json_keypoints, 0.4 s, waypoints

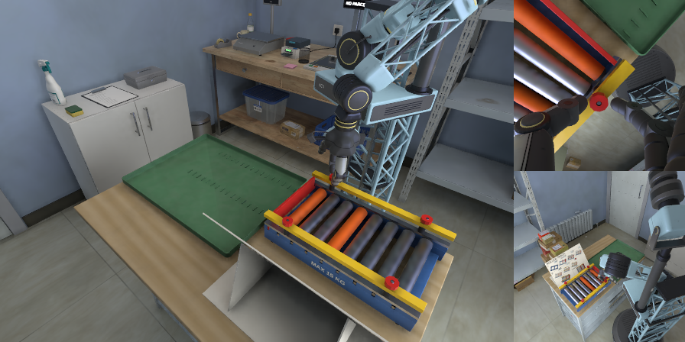R 344 320 135, -2 -5 -100, -43 -90 5, 34, tips 0 -30 176, 30 115 165, 0 27 178, -30 113 167. Base. Camera 860 931 715, -30 -74 -60, -93 38 0
{"arm": {"points": [346.0, 326.2, 254.5, 355.5, 344.4, 133.2, 332.3, 295.9, 136.1], "thumb": [0.0, -29.9, 176.1], "index": [30.3, 115.4, 164.6], "middle": [0.0, 27.1, 177.9], "ring": [-30.3, 112.9, 166.8]}, "base": [0.0, 0.0, 0.000]}

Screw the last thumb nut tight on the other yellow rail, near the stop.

{"arm": {"points": [341.0, 326.6, 255.7, 335.6, 345.5, 134.2, 351.5, 294.0, 137.6], "thumb": [0.0, -30.0, 176.0], "index": [30.3, 125.0, 156.4], "middle": [0.0, 27.3, 177.9], "ring": [-30.3, 119.4, 161.6]}, "base": [-0.1, 0.2, 0.000]}
